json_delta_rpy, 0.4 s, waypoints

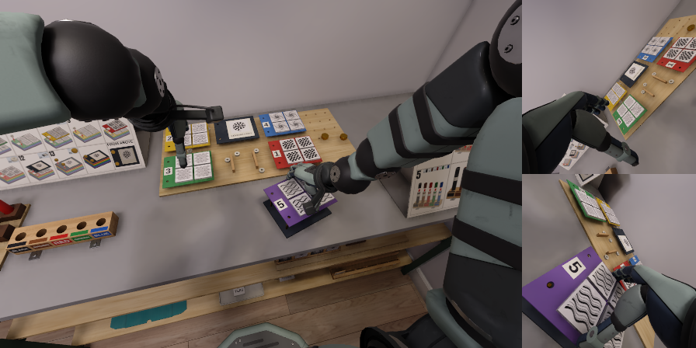R 446 -194 872, 2 -3 -100, 95 30 1, 81, tips 12 -20 98, 18 96 100, 3 98 101, -13 108 93. L 476 60 1069, 0 0 -100, -100 0 0, 81, tips 13 10 103, 18 -89 104, 3 -89 105, -11 -90 102. Base. Camera 128 -17 1374, 62 -13 -77, -21 -98 0

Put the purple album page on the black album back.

{"right": {"position": {"x": 0.1, "y": 0.6, "z": -6.3}, "thumb": {"thumb_x": -0.1, "thumb_y": 8.2, "thumb_z": 3.2}, "index": {"index_x": 0.0, "index_y": -5.1, "index_z": 1.9}, "middle": {"middle_x": -0.1, "middle_y": -5.5, "middle_z": 1.4}, "ring": {"ring_x": -0.1, "ring_y": 0.2, "ring_z": -0.1}}, "left": {"position": {"x": 0.0, "y": 0.4, "z": 0.0}, "rotation": {"roll": 0.0, "pitch": -0.1, "yaw": 0.0}}}
